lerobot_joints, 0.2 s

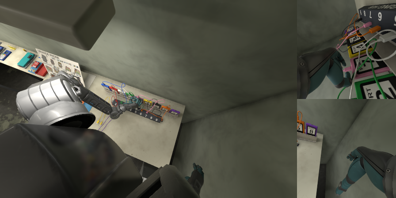R joints -54 12 4 142 5 -52 9, 251 -266 257, -1 0 -100, 100 0 -1, 96, tips 15 -12 123, 21 106 124, 4 106 125, -13 107 122. L joints -15 52 -64 91 -104 -73 70, 294 320 172, 85 50 -15, -52 83 -20, 13, tips 18 -27 107, 17 -66 108, 6 -44 74, -10 -40 66. Torso joints 695. Base. Camera 191 42 970, 19 25 -95, 80 -59 0
{"right_j1.pos": -54.3, "right_j2.pos": 12.5, "right_j3.pos": 4.0, "right_j4.pos": 142.1, "right_j5.pos": 4.8, "right_j6.pos": -51.6, "right_j7.pos": 9.4, "right_grip.pos": 100, "right_thumb_x.pos": 14.9, "right_thumb_y.pos": -12.0, "right_thumb_z.pos": 123.1, "right_index_x.pos": 21.1, "right_index_y.pos": 105.7, "right_index_z.pos": 124.2, "right_middle_x.pos": 3.9, "right_middle_y.pos": 106.3, "right_middle_z.pos": 125.3, "right_ring_x.pos": -12.5, "right_ring_y.pos": 106.7, "right_ring_z.pos": 121.6, "left_j1.pos": -15.4, "left_j2.pos": 52.1, "left_j3.pos": -63.8, "left_j4.pos": 91.0, "left_j5.pos": -104.3, "left_j6.pos": -72.8, "left_j7.pos": 69.9, "left_grip.pos": 13, "left_thumb_x.pos": 18.4, "left_thumb_y.pos": -27.0, "left_thumb_z.pos": 106.6, "left_index_x.pos": 17.4, "left_index_y.pos": -65.7, "left_index_z.pos": 107.7, "left_middle_x.pos": 6.0, "left_middle_y.pos": -43.5, "left_middle_z.pos": 74.2, "left_ring_x.pos": -10.2, "left_ring_y.pos": -40.5, "left_ring_z.pos": 65.7, "t1.pos": 694.8, "forward.pos": 0.0, "left.pos": 0.0, "turn_left.pos": 0.0}

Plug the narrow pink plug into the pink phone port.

{"right_j1.pos": -54.3, "right_j2.pos": 12.4, "right_j3.pos": 3.9, "right_j4.pos": 142.1, "right_j5.pos": 4.8, "right_j6.pos": -51.6, "right_j7.pos": 9.4, "right_grip.pos": 100, "right_thumb_x.pos": 14.9, "right_thumb_y.pos": -12.0, "right_thumb_z.pos": 123.1, "right_index_x.pos": 21.1, "right_index_y.pos": 105.6, "right_index_z.pos": 124.2, "right_middle_x.pos": 3.9, "right_middle_y.pos": 106.3, "right_middle_z.pos": 125.3, "right_ring_x.pos": -12.6, "right_ring_y.pos": 106.7, "right_ring_z.pos": 121.6, "left_j1.pos": -17.5, "left_j2.pos": 54.6, "left_j3.pos": -64.6, "left_j4.pos": 95.2, "left_j5.pos": -103.0, "left_j6.pos": -71.2, "left_j7.pos": 68.5, "left_grip.pos": 12, "left_thumb_x.pos": 18.4, "left_thumb_y.pos": -28.0, "left_thumb_z.pos": 106.6, "left_index_x.pos": 17.4, "left_index_y.pos": -65.3, "left_index_z.pos": 107.6, "left_middle_x.pos": 5.7, "left_middle_y.pos": -43.9, "left_middle_z.pos": 74.3, "left_ring_x.pos": -10.2, "left_ring_y.pos": -40.0, "left_ring_z.pos": 65.4, "t1.pos": 694.9, "forward.pos": 0.0, "left.pos": -0.1, "turn_left.pos": 0.0}
